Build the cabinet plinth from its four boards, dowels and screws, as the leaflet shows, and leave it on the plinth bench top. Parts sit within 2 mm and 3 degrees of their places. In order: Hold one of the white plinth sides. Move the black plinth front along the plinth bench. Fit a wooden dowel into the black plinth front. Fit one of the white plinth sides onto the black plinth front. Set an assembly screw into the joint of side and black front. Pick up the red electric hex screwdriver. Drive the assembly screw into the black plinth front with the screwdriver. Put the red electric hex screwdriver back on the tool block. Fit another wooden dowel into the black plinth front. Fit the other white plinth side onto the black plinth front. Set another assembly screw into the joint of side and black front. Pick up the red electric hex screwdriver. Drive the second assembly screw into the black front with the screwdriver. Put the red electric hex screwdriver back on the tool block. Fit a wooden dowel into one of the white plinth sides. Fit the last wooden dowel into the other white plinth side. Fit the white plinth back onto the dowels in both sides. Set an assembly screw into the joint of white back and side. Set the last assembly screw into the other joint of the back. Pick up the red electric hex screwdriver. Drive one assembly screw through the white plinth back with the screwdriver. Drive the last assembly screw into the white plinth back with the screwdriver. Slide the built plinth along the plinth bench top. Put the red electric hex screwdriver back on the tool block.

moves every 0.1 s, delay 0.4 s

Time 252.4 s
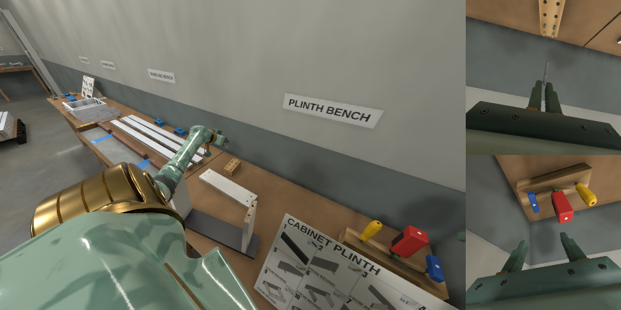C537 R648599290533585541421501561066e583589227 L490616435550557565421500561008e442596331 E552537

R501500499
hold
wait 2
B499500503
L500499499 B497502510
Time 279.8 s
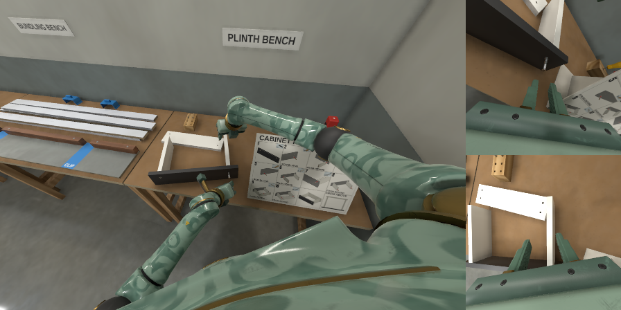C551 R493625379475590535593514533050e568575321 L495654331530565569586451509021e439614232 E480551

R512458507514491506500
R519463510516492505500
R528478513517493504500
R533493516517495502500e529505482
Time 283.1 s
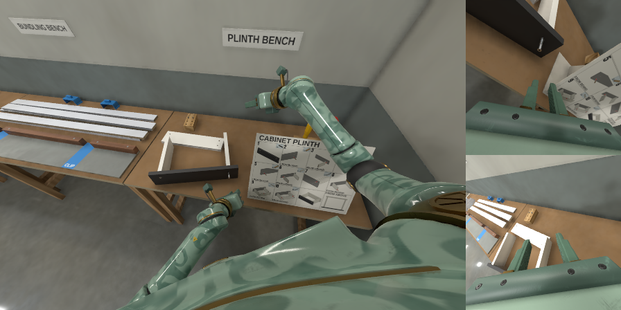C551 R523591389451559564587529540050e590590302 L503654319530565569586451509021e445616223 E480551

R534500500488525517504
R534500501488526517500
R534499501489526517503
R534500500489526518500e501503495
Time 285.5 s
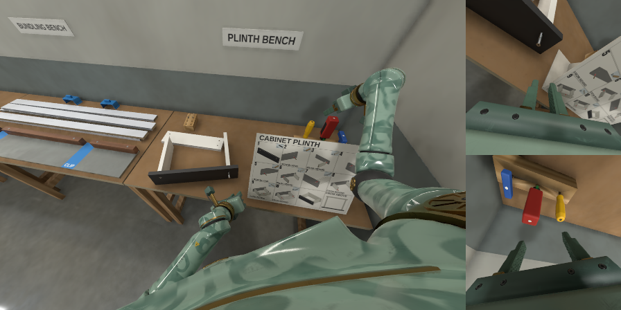C551 R608599390504581559405521477073e591592298 L503654319530565570587451509021e445616222 E480551

R502502499500504502500
hold
hold
hold
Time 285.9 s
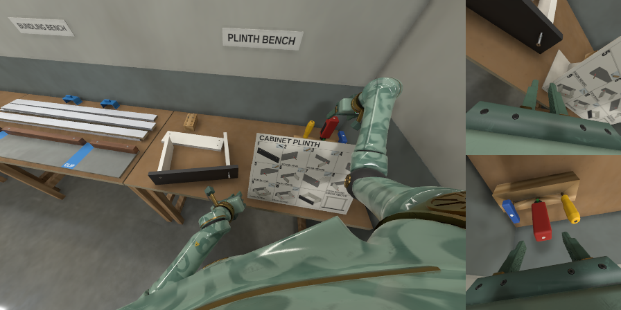C551 R617609389509585552401500516073e588593299 L503654319530565570587451509021e445616222 E480551

hold
hold
R499499499
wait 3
E491496
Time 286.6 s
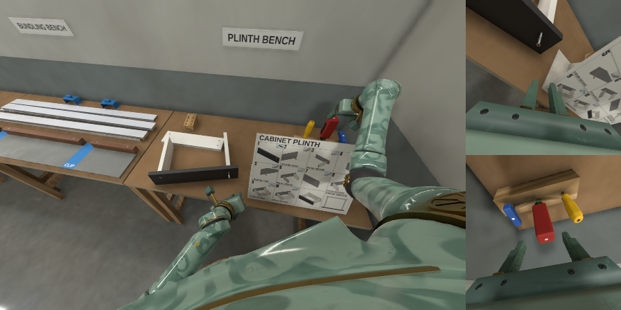C551 R617609389509585552402500518073e588593299 L503654319530565570587451509021e445616222 E480551

E467484
E434467
E404451
E388443
E390444
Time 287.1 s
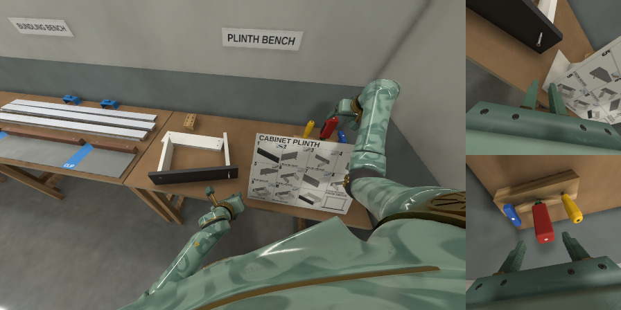C551 R613609391508585552401500516073e587593301 L501654319528565570586451511021e445616221 E479550

E412455
E446473
hold
hold
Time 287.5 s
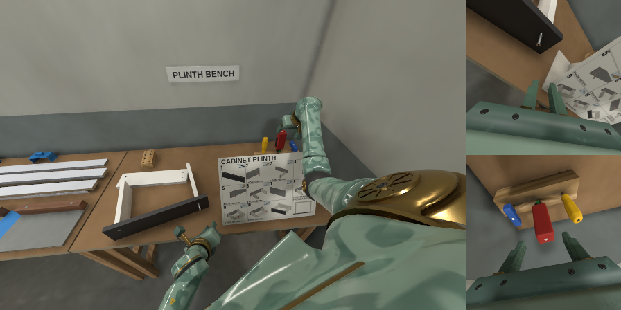C541 R554612418490585552402500482073e559596323 L473658312504565576578451539021e452619202 E460541

hold
hold
hold
hold
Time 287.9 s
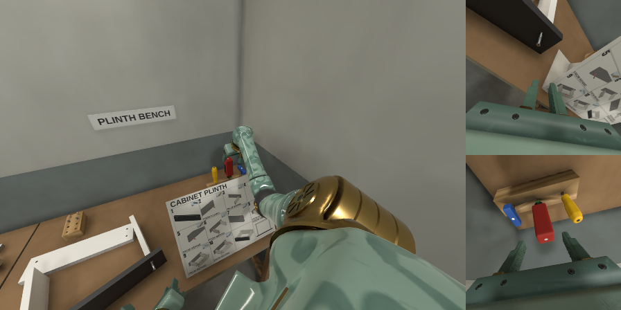C532 R496615424475585547411500454073e528600335 L449661299481565573563451560021e462623187 E443532

R497509503501497498500
R494518507501494497500
R494521508501495498500
R495520507
R496519506
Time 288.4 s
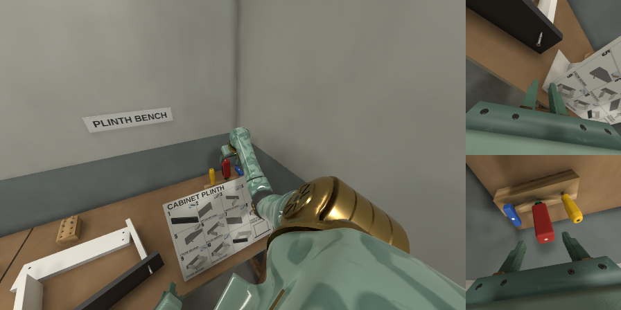C532 R494616424475585547412500452073e527600336 L449661298480565573562451561021e462623187 E442532

R496519506
R496519506
R497519507
R497519507
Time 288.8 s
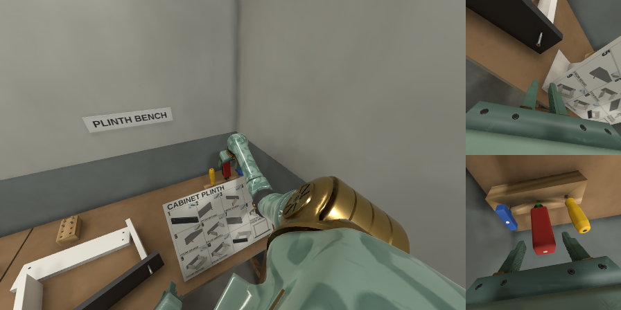C532 R491625428474585546415503447073e528599336 L449661298480565573562451561021e462623187 E442532

R497518505
R497511503
hold
hold
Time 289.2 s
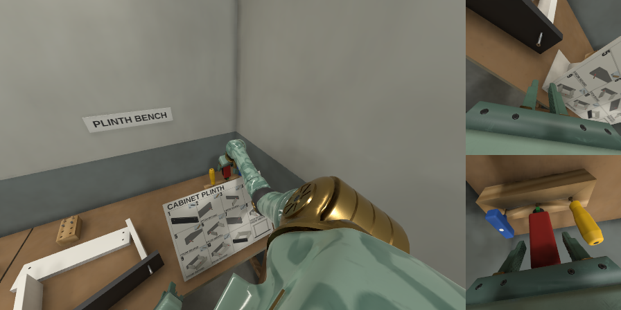C532 R490634431474585546415503447073e527598337 L449661298480565573562451561021e463623187 E442532

R501499499500500500460
R501500499500500500460
R500500500500500500460
R500500499500500500460
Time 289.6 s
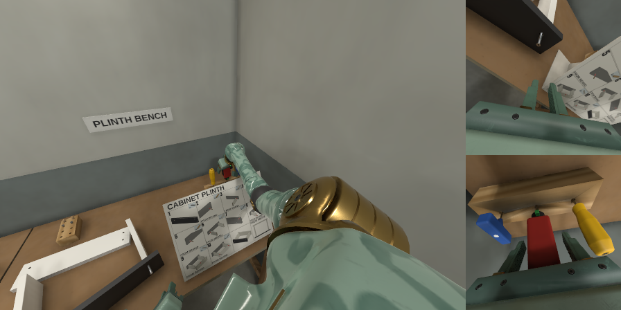C532 R489638432474585546415503447073e526597338 L449661298480565573562451561021e463623187 E442532

R499498499500500500490
R499490499499500500490
R499479499499500500490
R499471499
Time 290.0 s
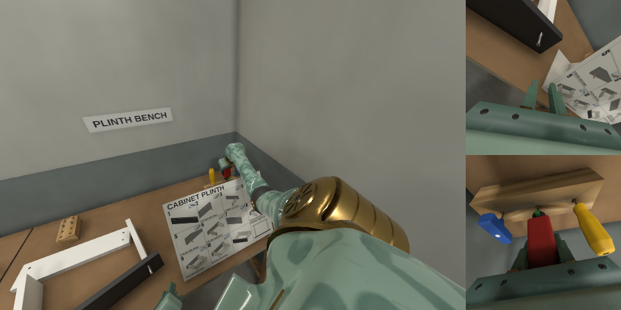C532 R489638432474585547415503448041e526597338 L448661298480565573562451561021e462623187 E442532

R499471499
R499473499
R499473499
R500473499
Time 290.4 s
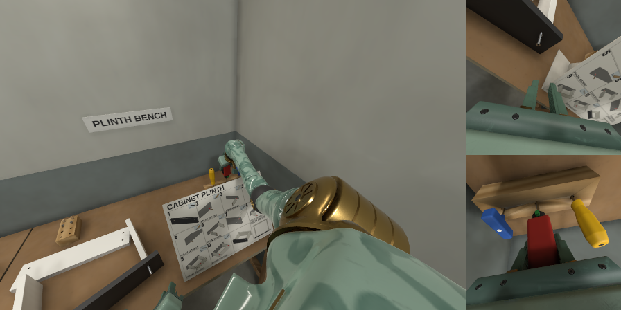C532 R489633432475585546415503448042e526597338 L449661298480565573562451561021e463623186 E442532

R500475499
R500484500
R500494500
hold
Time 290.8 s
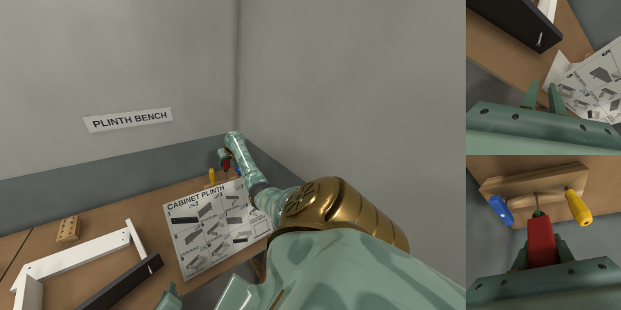C532 R488621431475585546415503448042e525594340 L449661298480565573562451561021e463623186 E442532

hold
hold
R500498499e510498502
Re521494506
Re525491507
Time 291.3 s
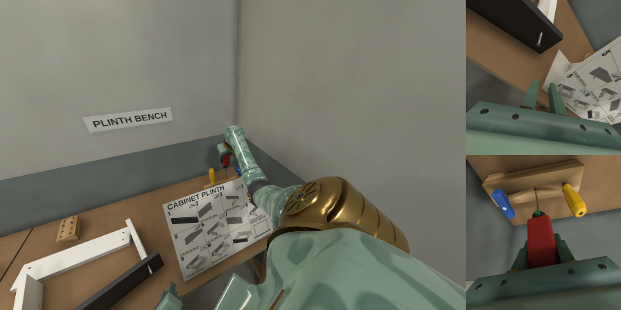C532 R488617432475585546415503448042e524593341 L449661298480565573562451561021e463623186 E442532

R500498499500499501500e525489508
R500498499e519491506
Re509495503
hold
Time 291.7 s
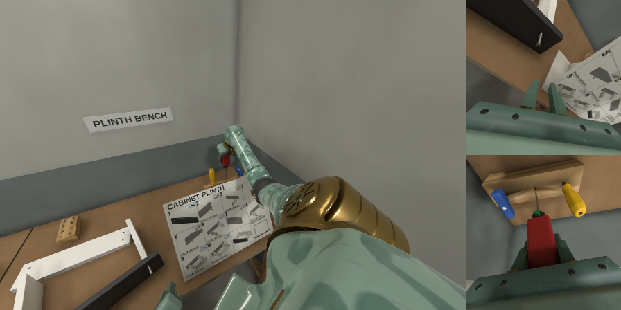C532 R488617432475585546415503448042e528592342 L449661298480565573562451561021e463623187 E442532

hold
R502497498501500500500 L499499497
R509490490508499499500 L490495487500501503500
R516482481515498497500 L480491475499501506500
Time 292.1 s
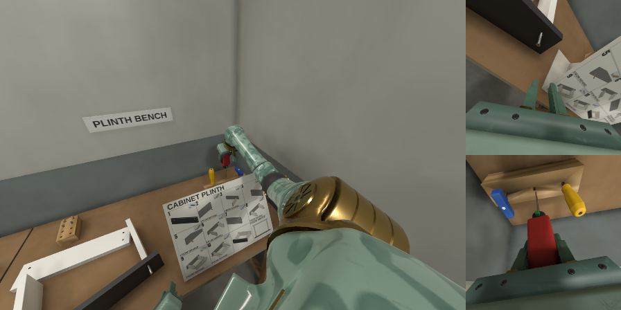C532 R488617432474585546415503447042e536589345 L448661298480565573562451561021e462623187 E442532

R522475472521497497500 L473487465498502508500e485500469
R524471466526495496500 L469486460498502509500
R524470462529493495500 L467485459498502510500
R521470461529491495500 L466485460497502510500
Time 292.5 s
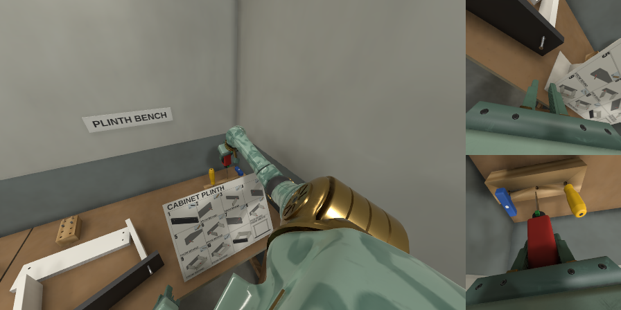C532 R491615429475581552416508447042e539591342 L445660294479565573564453560021e461623184 E442532

R516473458530490495500 L465485460497502510500
R511476457529490495500 L468485462498502509500e479486464
R506484472518494496500 L480490476499501506500
R503494490507498498500
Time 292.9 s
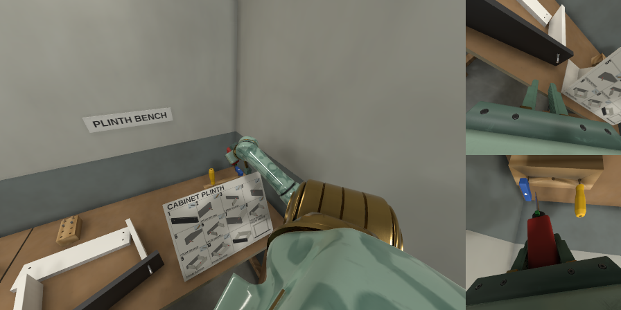C532 R500603414472557577422534447042e560600328 L432653278473564572572464560021e453622169 E442532

hold
hold
R499492478512494498500 L486493483499501504500
R498485455525489495500 L471486465498502508500
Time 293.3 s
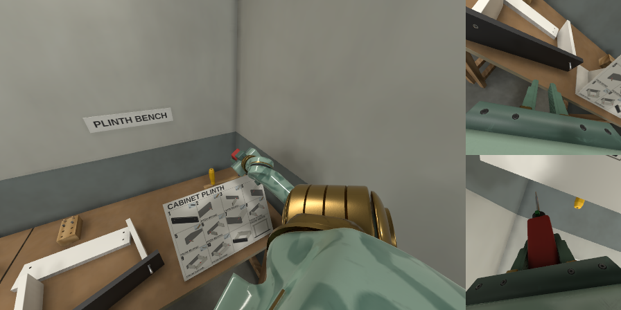C532 R503595400465532588431554453042e573605309 L421648266468563571577474559021e444617156 E442532

R495483445530487493500 L465482459498502510500
R491486447529486493500 L466481466498502510500
R489490449528485493500 L472481492497502510500
R488492449528484492500 L482481518497502510500e489504518
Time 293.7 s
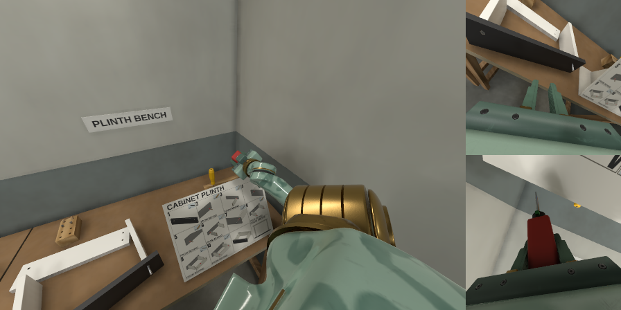C532 R503592391458517589437565458042e577606296 L415645258465562570579479558021e439612148 E442532

R487494448528483492500 L494486531498502509500e497516533
R486496450526484492500 L503492532499502507500e502517534
R491497468516490495500 L504496521499501504500
hold
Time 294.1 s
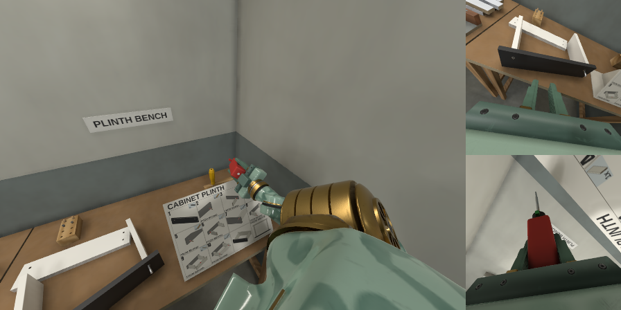C532 R499588371442489581450583476042e580606278 L403638252459560569582492556021e432605141 E442532

hold
hold
hold
hold
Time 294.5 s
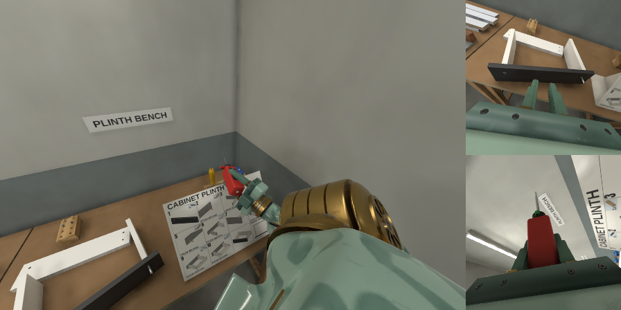C532 R495586354427473563461592494042e578605262 L404635263456557569584500554021e432611154 E442532

L500500499
hold
R500499499 L500500499
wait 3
R493498477512493496500 L500500500
R486498454523486493500
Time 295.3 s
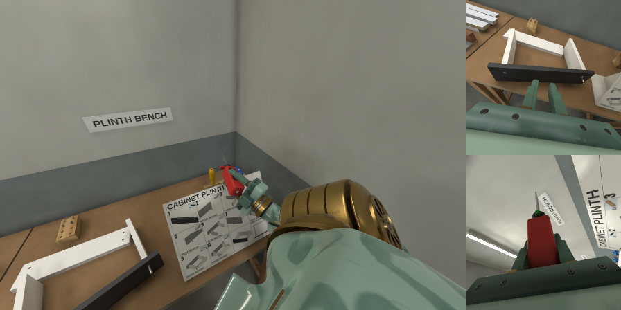C532 R495586355427473563461592493042e578605262 L403635263456557569584500554021e432611154 E442532

R483498445527483491500
R482500444527482490500
R481503444526481490500
R480505443525481489500
R478508443524481488500
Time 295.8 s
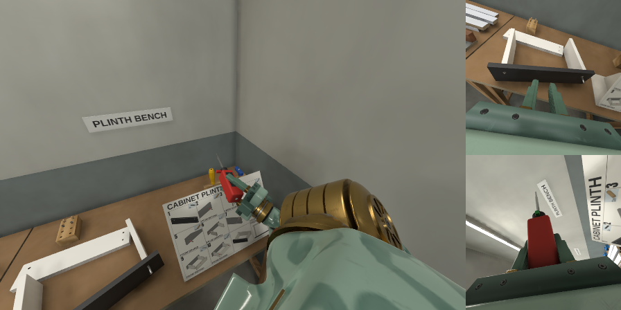C532 R492586345420468551466594505042e577604257 L403635263456558569584500554021e432611153 E442532

R479509448523482489500
R488506468514488493500
R497502489
R500499498501499500500
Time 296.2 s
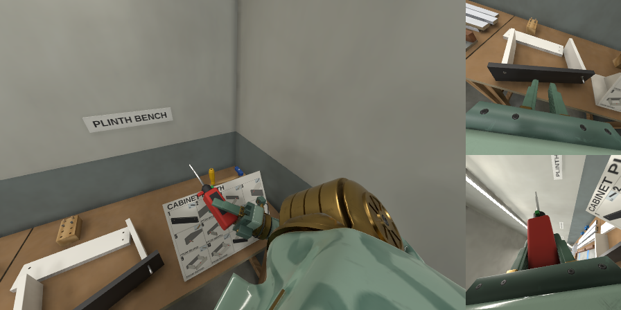C532 R483587317405471510476590537042e585599260 L403635263456557569584500554021e432611154 E442532

hold
hold
R488509480509493494500
R475520461517485488500
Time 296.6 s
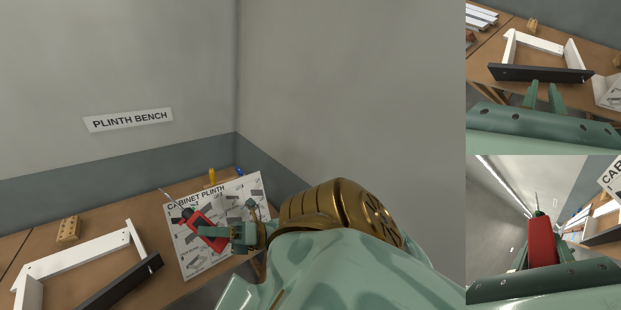C532 R478590306403479492477585548042e588597265 L403635263456557569584500554021e432611154 E442532

R470528460519483486500
R469533467518483486500
R468538477516483485500
R468542487514484484500e462513568
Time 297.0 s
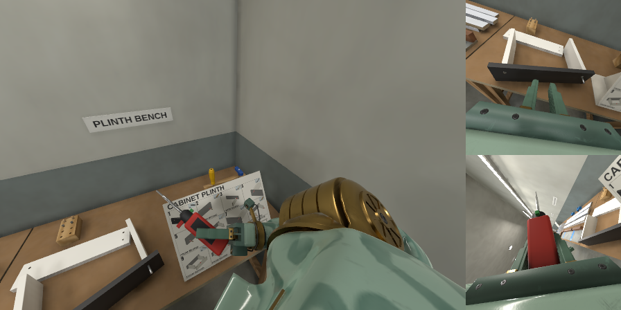C532 R476591303403482486478583552042e589597269 L403635263456557569584500554021e432611154 E442532

R468545494513486483500e453515553
R469544498511487483500e450514541
R473539500508489485500
R478531501506492487500
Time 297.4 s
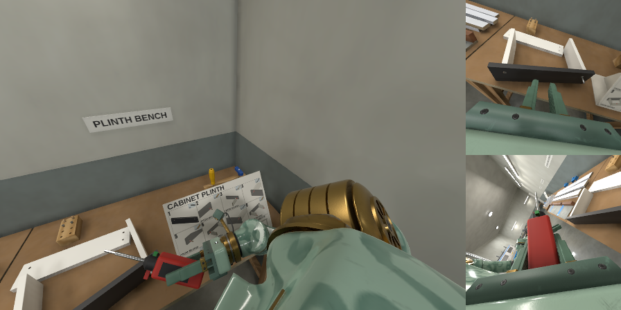C532 R461608287410513458478570568042e579602304 L403635263456557569584500554021e432611154 E442532

R488517501
R496505501501499498500
hold
hold
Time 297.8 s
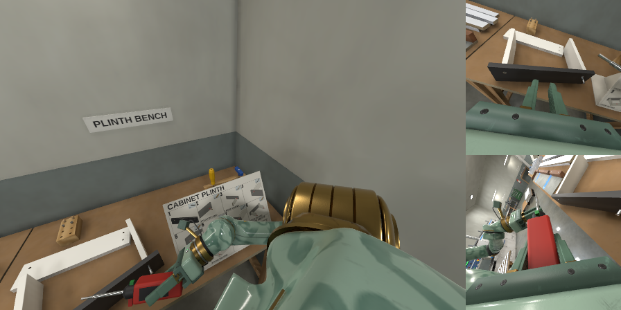C532 R448626286425539446481565574042e560607318 L403635263456558569584500554021e432611154 E442532

hold
B500501495
B500503487
B500504478
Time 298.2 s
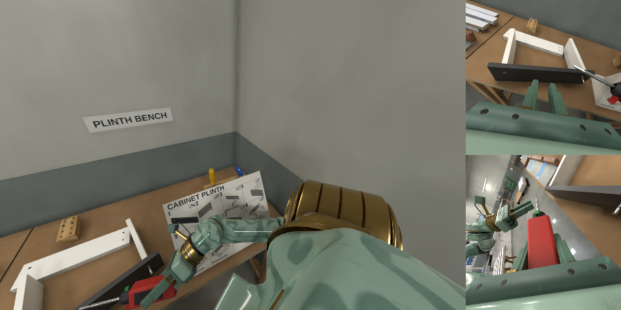C532 R446629286428543445482564574042e558608319 L403635263456557569584500554021e432611154 E442532

B500506469
B501508459
B501510452
B501511445
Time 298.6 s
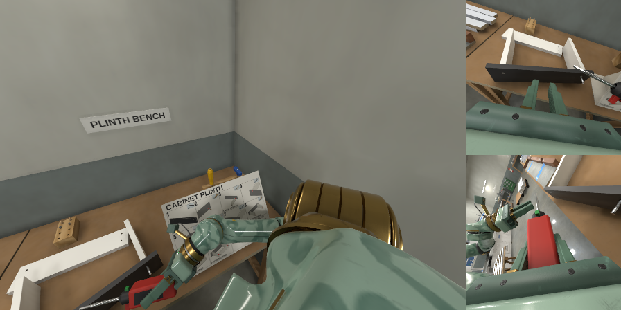C532 R446629286428543445482564574042e558608319 L403635263456558569584500554021e432611153 E442532

B501512438
B501513432
B501514427
B501515424
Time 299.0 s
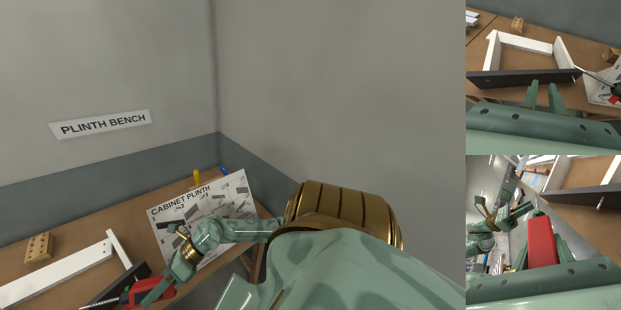C532 R446629286428543445482564574042e560608317 L403635263456558569584500554021e430611155 E442532

B501515422
B501515420
B501516420
B502516421
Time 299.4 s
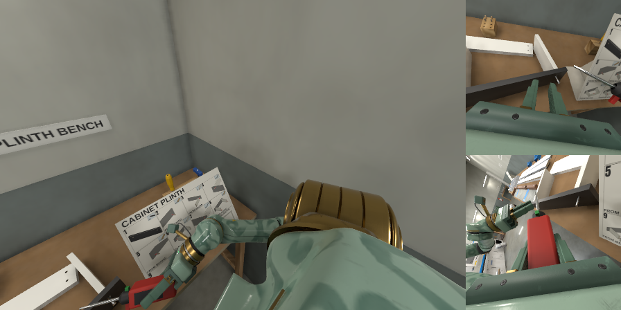C532 R446629286428543445482564574042e560608316 L403635263456558569584500554021e429611155 E442532

B502515422
B501514425
B501514429
B501513433
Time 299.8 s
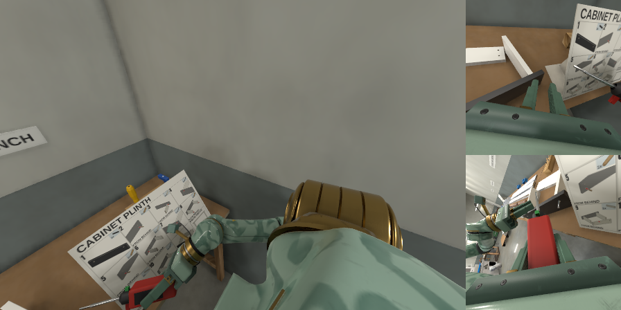C532 R446629286428543445482564574042e560608316 L403635263456558569584500554021e429611155 E442532

B501512439
B501511446
B500509454
B500507462
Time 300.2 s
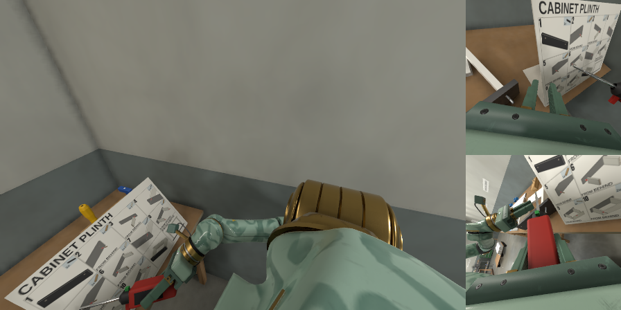C532 R446629286428543445482564574042e558608319 L403635263456558569584500554021e432611154 E442532

B500506470
B500504479
B500502489
hold
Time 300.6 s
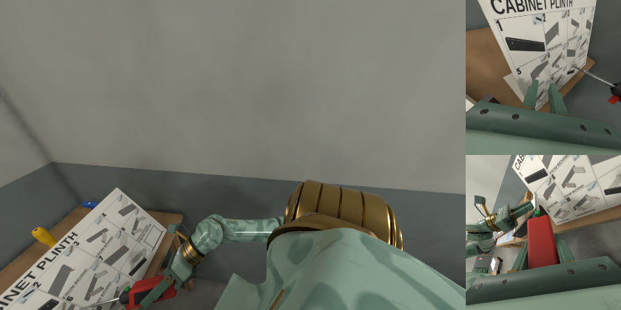C532 R446629286428543445482564574042e558608319 L404635263456558569584500554021e432611154 E442532

hold
hold
E505501
E522505
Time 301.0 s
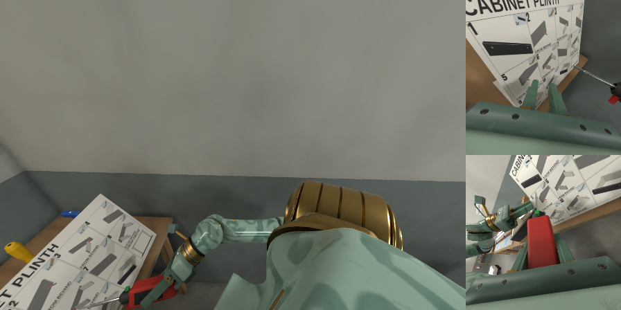C532 R446629286428543445482564574042e558608319 L403635263456558569584500554021e432611154 E442532

E548512
E579520
E608527
E633533
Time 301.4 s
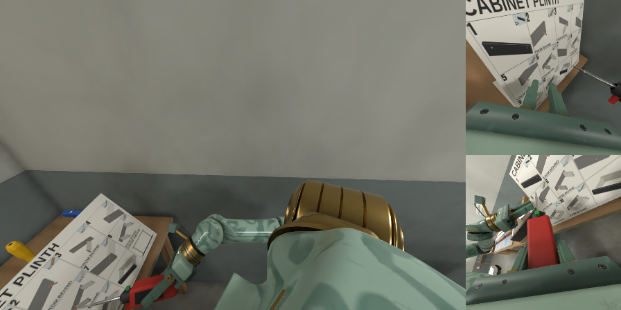C532 R448629288427543447484564575042e560608317 L404635265458557570585500552021e430611156 E444532

E650537
E660540
E661540
E653538
